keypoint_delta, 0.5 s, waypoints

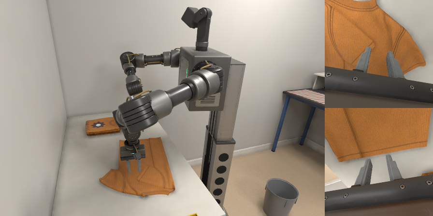R -132 645 1152, 3 100 1, -98 4 -17, 32. L -118 645 771, 4 100 0, -98 4 -17, 35. Base. Camera 730, 1 39 92, 100 -2 0

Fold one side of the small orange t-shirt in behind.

R390494482494503499494500499 L347495522492499499492503499
